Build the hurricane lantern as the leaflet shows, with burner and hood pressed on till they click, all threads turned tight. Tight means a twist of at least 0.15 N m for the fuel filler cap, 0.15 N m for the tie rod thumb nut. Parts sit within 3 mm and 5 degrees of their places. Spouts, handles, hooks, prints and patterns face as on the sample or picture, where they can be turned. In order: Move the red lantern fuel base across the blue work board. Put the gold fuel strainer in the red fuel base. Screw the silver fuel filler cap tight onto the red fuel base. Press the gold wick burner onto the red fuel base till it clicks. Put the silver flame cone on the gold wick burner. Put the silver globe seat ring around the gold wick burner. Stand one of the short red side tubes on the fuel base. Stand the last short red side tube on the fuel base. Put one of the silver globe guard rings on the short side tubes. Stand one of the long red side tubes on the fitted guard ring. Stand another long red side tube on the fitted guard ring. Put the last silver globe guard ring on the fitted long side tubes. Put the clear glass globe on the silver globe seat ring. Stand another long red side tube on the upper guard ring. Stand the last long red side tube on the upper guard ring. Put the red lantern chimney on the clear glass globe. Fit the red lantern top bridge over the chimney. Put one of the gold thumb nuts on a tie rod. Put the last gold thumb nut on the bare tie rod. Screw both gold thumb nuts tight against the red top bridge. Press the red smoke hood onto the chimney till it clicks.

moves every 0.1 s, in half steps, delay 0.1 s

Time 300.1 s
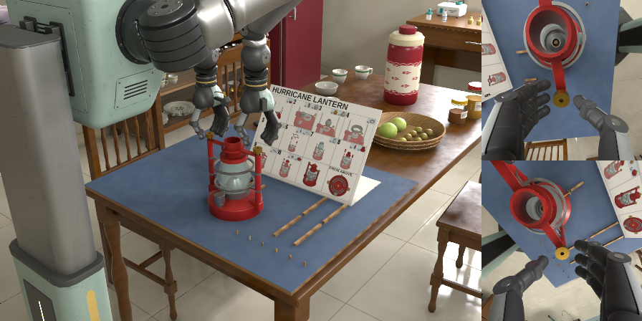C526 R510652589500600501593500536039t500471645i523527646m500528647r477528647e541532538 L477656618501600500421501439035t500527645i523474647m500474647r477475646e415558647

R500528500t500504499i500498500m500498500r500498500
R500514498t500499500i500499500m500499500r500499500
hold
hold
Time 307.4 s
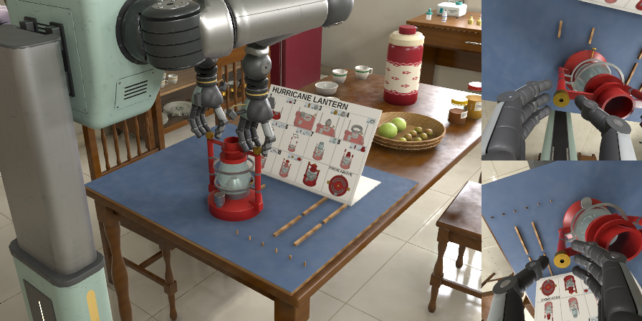C526 R511657589500600500429499570038t500471645i523524647m500526647r477524647e547551534 L477656618501600500588499453037t500529645i523476647m500474647r477476646e421544644

R498500498500388500500t500502500e492476510 L498498498500388500500
R498498500500386500500 L500498500500386500500t500498500
R498498500500386500500 L498498500500386500500
R498498498500386500500e488474512 L498498500500386500500e496522504
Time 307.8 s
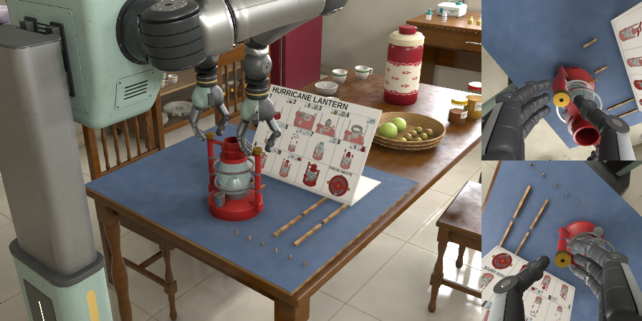C526 R511657589500600501400500492035t500473645i523525647m500526647r477525647e545545536 L477656618501600500593499536035t500527645i523475647m500475647r477475647e418550646

R498498498500386500500 L498498498500384500500
R500498500500386500500 L498498498500386500500
R498498500500386500500 L498500498500388500500e498520502
R498498500500386500500e494490506 L498500498500386500500e504500498
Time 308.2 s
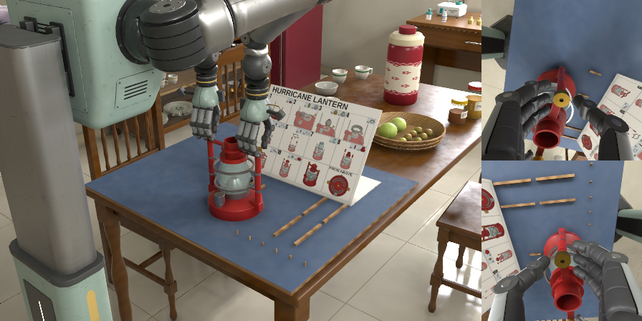C526 R511657590500600500442500418035t500473645i523525647m500526647r477525647e543540539 L477656618501600500533500595035t500527645i523475647m500475647r477475647e416555647

R498500498500388500500e500506502 L498498498500388500500
R498498498500388500500e502504500 L498498498500388500500e502500500
R498498498500386500500e500504502 L498498498500384500500e504498498
R498500496500388500500e500500500 L498498498500388500500
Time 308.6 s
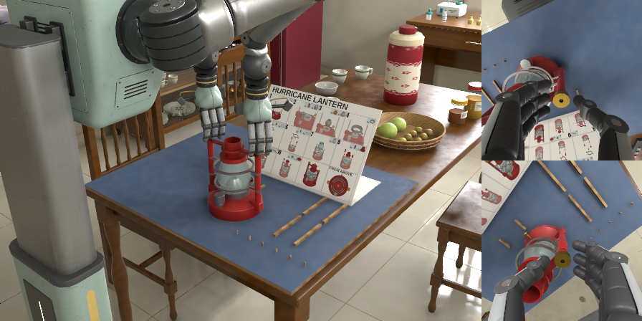C526 R511657590500600500535500406035t500473645i523525647m500526647r477525647e542539539 L477656618501600500440500580034t500527645i523475647m500475647r477475647e416555647

R498500496500388500500e500500500 L498500498500388500500e502500500
R498498498500388500500e500500500 L498498498500386500500
R498498498500388500500e500504502 L498496498500388500500e502500500
R498498498500386500500e500504502 L498500498500388500500e504496500
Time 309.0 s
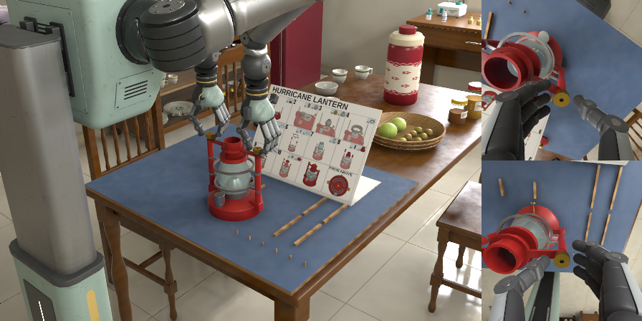C526 R511657589500600500594500466035t500473645i523525647m500526647r477525647e542538539 L477656618500600500400500506034t500527645i523475647m500475647r477475647e416556647

R498498498500388500500 L500498498500388498500
R498500496500396500500 L498500496500394498500e496518502
R498500498500436500500 L498500498500436500500
R498498498500476500500 L498500500500478500500
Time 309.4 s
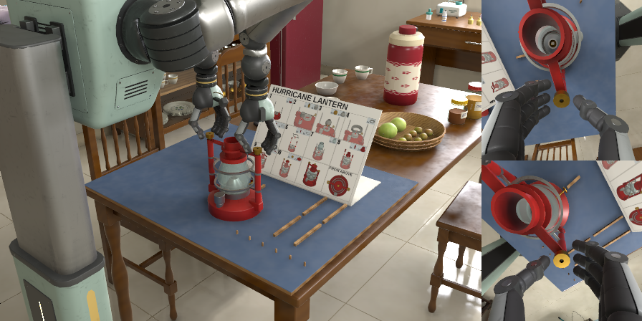C526 R511657589500600501595500532035t500473645i523525647m500526647r477525647e541536540 L477656618501600500418501442034t500527645i523475647m500475647r477475647e415557647

L498498498500496500500
hold
hold
Rt500508500i500492500m500492500r500492500
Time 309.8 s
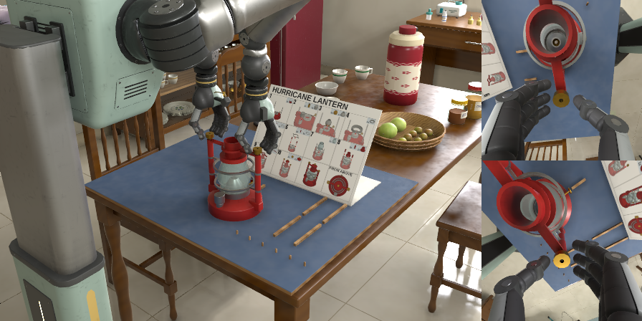C526 R511657589500600501593500536035t500473645i523525647m500526647r477525647e540536541 L477656618501600500421501439034t500527645i523475647m500475647r477475647e415558647

Ri500487501r500488501
Rt500506500i500487500r500487500
Ri500489499r500489499
Rm500497499r500493499
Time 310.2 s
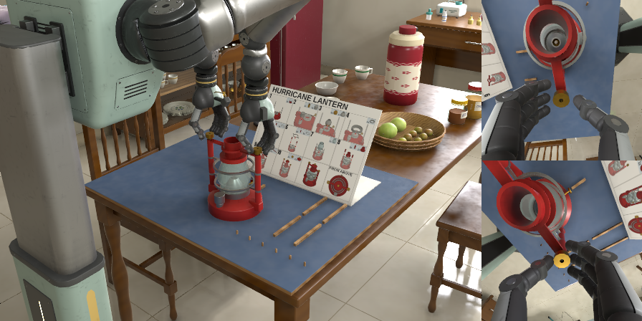C526 R511657589500600501593500536022t500479645i523511647m500519647r477512647e540536541 L477656618501600500421501439034t500527645i523475647m500475647r477475647e415558647

Rt500502500m500496498
Rt500503500m500495497
Rt500504500m500495497
Rt500505500m500494498
hold
Rm500493499
hold
R500500498 Lt500493500i500508500m500507500r500508500
Li500513501r500512501
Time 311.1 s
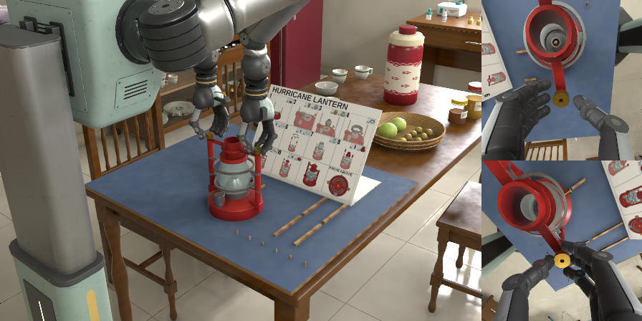C526 R511657589500600501593500536020t500481646i523508646m500519647r477508646e540536540 L477656618501600500421501439034t500527645i523475647m500475647r477475647e415558647

Li500513500m500506500r500512501
Li500511500r500511500
Li500507499m500504500r500507499
Lt500499500m500506499
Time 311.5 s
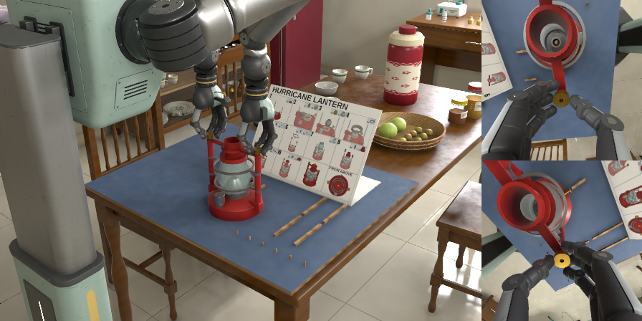C526 R511657589500600501593500536020t500481646i523508646m500518647r477508646e540536540 L477656618501600500421501439023t500521645i523490647m500480647r477489647e415558647

Lt500498499m500507498
Lt500497500m500508498
Lt500496499m500508497
Lm500509497
Lt500495499
Lt500495498m500509496
hold
R498500498500508500500 L498500498500508500500
R498500500500548500500 L498500498500548500500
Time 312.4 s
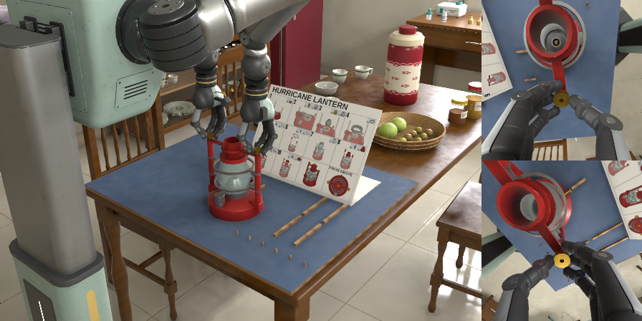C526 R511657589500600501593500536020t500481646i523508646m500518647r477508646e540536540 L477656618501600500421501439020t500519645i523492647m500482647r477491647e415558647

R496500500500590500500 L498498498500590500500
R496500500502608500500 L498500498500608500500e508476498
R498500500502612500500 L498500498500612500500
R498500500500616500500 L498498498500616500500
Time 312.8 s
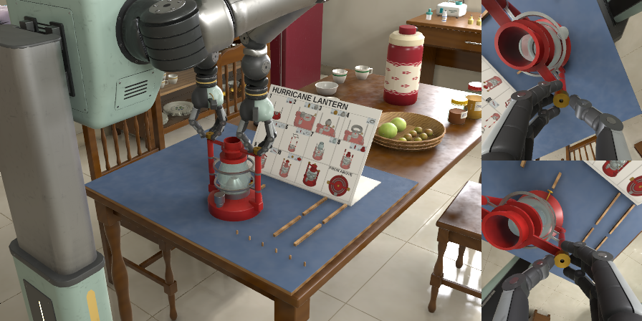C526 R511657589500600501598500481020t500481646i523508646m500519647r477508646e543540539 L477656618501600500400501490020t500519645i523492647m500482646r477491647e416555647

R498500502500616500500e508526496 L498498498500616500500e512474492
R498500502500612500500 L498500498500614500500
R498500500500614500500 L498500498500614500500
R498500500500614500500t500499498m500499499 L498498498500614500500e514472490
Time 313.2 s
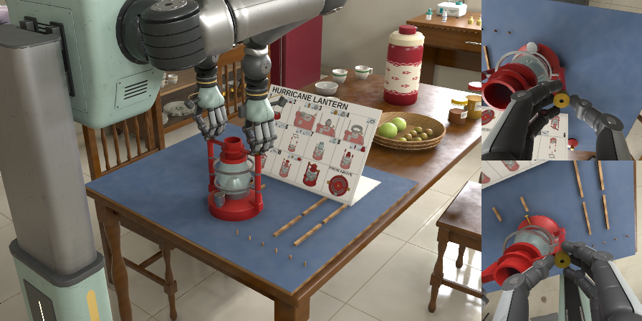C526 R511657590500600501548501413020t500481646i523508646m500519647r477508646e545546536 L477656618501600500429500570020t500520645i523492647m500482646r477491647e418549646

R498500500500612500500m500498499 L498500498500612500500
R498500500500614500500t500498497m500496498e506524494 L498500498500614500500
R498498500500612500500m500494498 L498498498500612500500
R498498500500612500500t500500498m500493498 L498500498500612500500t500499501m500500502e514474488
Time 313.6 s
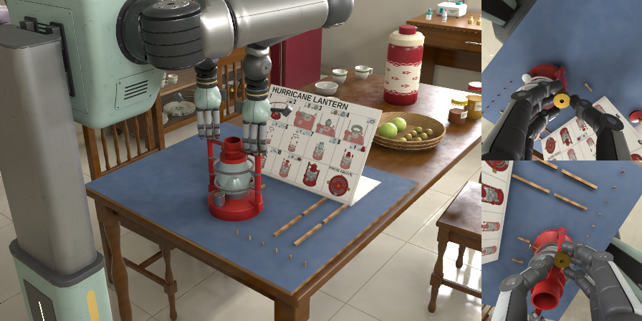C526 R511657590499600500464500407022t500480644i523508646m500519647r477508646e547552534 L477656618500600500508500600020t500520645i523492647m500482646r477491647e421543644

R498498500500614500500t500501500m500492498 L498500498500614500500
R498498500500616498500t500503502m500492499e502520496 L498500498500616500500m500500502e510488492
R500498500500612500500t500505503m500492499e500500502 L498500498500612500500t500497500m500502501
R498498500500614500500t500507503e498496502 L498500498500614500500t500495498m500503499e502504500
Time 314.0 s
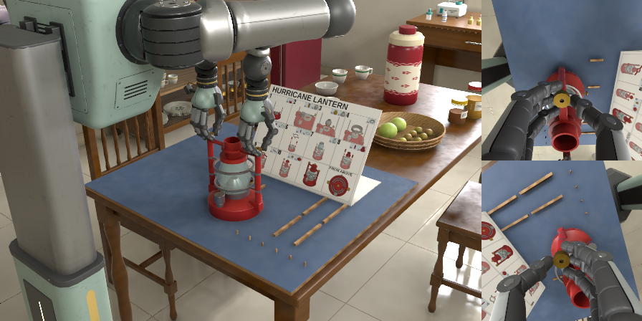C526 R511657589499600501406500466022t500479644i523508646m500518647r477508646e548557533 L477656618500600500581500559023t500521646i523492647m500481648r477491647e424538641

R498500498500616500500t500508502m500492498e500506502 L498498496500616500500t500494497m500504497
R498500498500614500500m500492497e498500504 L498500498500614500500e496504504
R498500498500614500500t500508498m500492496 L498498498500614500500
R496500498500612500500e498498504 L496498498500612500500e500506502
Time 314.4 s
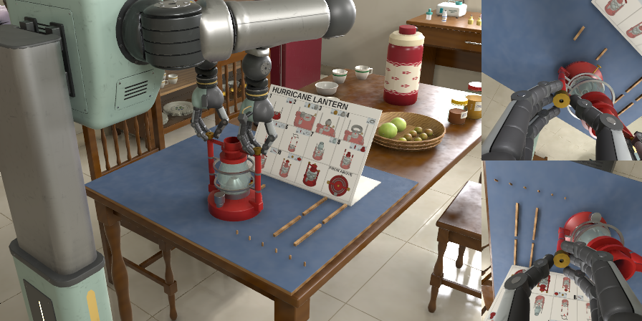C526 R511657589500600501413499550020t500481648i523508646m500518647r477508646e548556533 L477657618500600500597500477022t500520645i523492647m500480647r477491647e424538641

R496500498500614502500e500498504 L496498498500614500500
R494500498500614500500 L496498498500614500500t500500501m500503499e498504502
R494500498500616500500e498500502 L496496498500616500500t500501501m500505499e500508502
R494500500500614500500e498496504 L498498500498614500500m500508499e508484492
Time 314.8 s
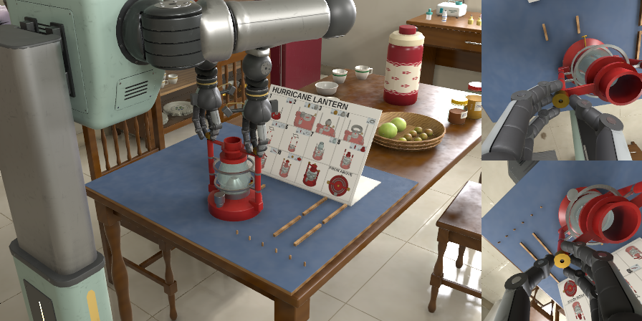C526 R511657589500600501481499598020t500481647i523508646m500519647r477508646e548557533 L477657618500600501546500411022t500519645i523492647m500479647r477491647e424538641

R494498500500604500500 L500498500498604498500m500511498
R496498500500566502500 L498498498500566498500m500511497
R496500500502522502500 L498498496500522500500t500499499m500511496
R496498500502504500500 L498498496500504500500t500498498
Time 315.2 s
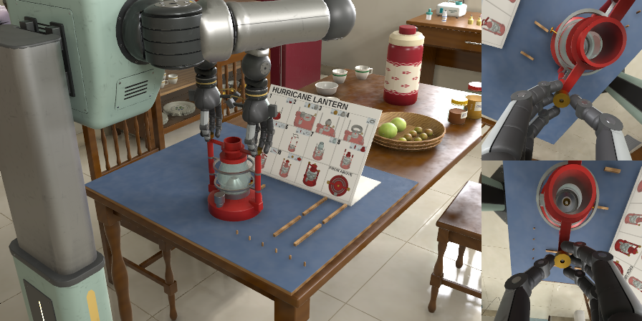C526 R511657589499600500550500587020t500482647i523508646m500519647r477508646e548558532 L477657618501600500477500403021t500521646i523492647m500482647r477491647e425534639

R496498500 Lt500497498m500511495
Lt500496498m500510495
Rt500499498m500499500 Lm500507496
R496498500500498500500t500500499 Lt500499500m500502499
R496498500500496500500t500500501m500499500 L500496496500496500500t500501500m500500501
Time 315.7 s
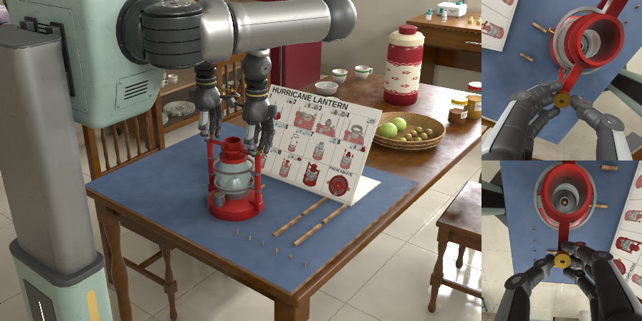C526 R511657589499600501552500585021t500481647i523508646m500519647r477508646e548558532 L477657618500600500475500403020t500520645i523492647m500482646r477491647e426534639

Rt500500501i500501500m500500499r500501500 Li500499500m500500501r500499500
R498498498500490498500i500502500m500501500r500502500 L500498498500490500500t500502500i500498500m500500501r500498500
R500498498500452498500t500499500m500501500 L498498498500452498500t500502500m500500499
R500498498500412500500t500497499i500504500m500503500r500504500e498478508 L498496498500412498500t500504500i500496500m500498499r500496500
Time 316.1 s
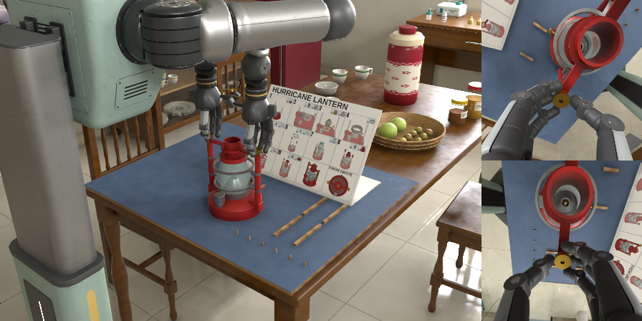C526 R511657589500600501544499590023t500480648i523509646m500521647r477509646e548558533 L477657618501600500484500401024t500522645i523491647m500480648r477490647e425535640

R500498498500394500500t500495499i500509500m500506500r500509500 L498496500500394500500t500507500i500491500m500494499r500491500
R500496498500390500500t500494498i500512500m500509500r500512500 L498498500500390500500t500508500i500487500m500492499r500487500
R500498498500386500500t500494498i500512500m500509500r500512500e494474510 L498498500500386500500t500505500i500487500m500495500r500488500
R500498498500386500500t500497498 L498498500500386500500t500501500m500499500
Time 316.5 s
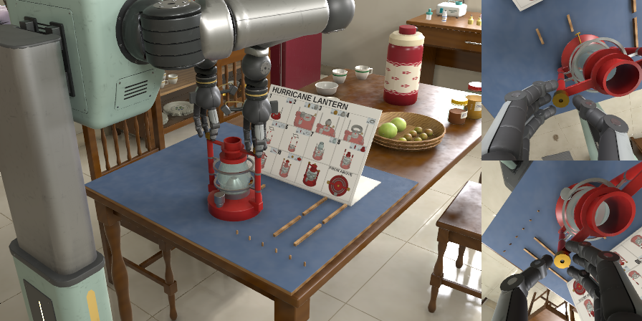C526 R511657589500600501476499597032t500476647i523517646m500526647r477517646e547554534 L477656618501600500551500414035t500527645i523484647m500475647r477483647e422540642

R500498498500388500500m500502500 L500500500500388500500t500499500m500502500
R500500498500388500500m500499499r500502500e490478512 L498500498500388500500t500498500
R500498500500386500500m500498500 L498498500500386500500t500498500e492522506
R498498500500386500500m500497500 L498498500500386500500m500501500
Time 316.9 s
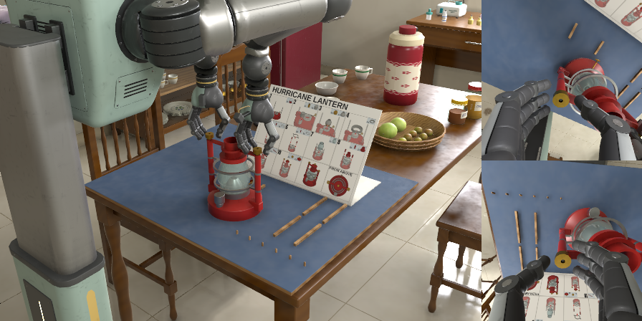C526 R511657589500600501410499545040t500473645i523524646m500531647r477524646e546548535 L477656618501600500599499483037t500528645i523475647m500474647r477475647e419547645

R498498500500384500500m500497500 L500498498500386500500
R498498498500388500500m500497500e488472512 L498500498500388500500
R500498498500386500500m500497500 L498498500500384500500
R500498500500388500500m500497500 L498498500500388500500
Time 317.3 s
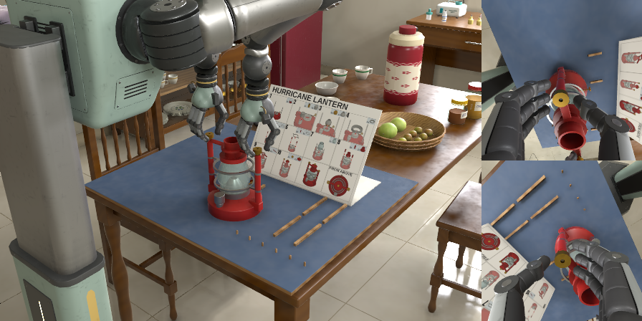C526 R511657589500600501413500451037t500473645i523524646m500528647r477525646e543540538 L477656618501600500569499572035t500527645i523475647m500475646r477475647e417553647

R498498500500386500500e494492506 L498498498500388500500e498522502
R498498500500386500500 L498498498500386500500e500508500
R498500496500388500500e500504502 L498498498500388500500e502498500
R498498498502386500500 L498498498500384500500
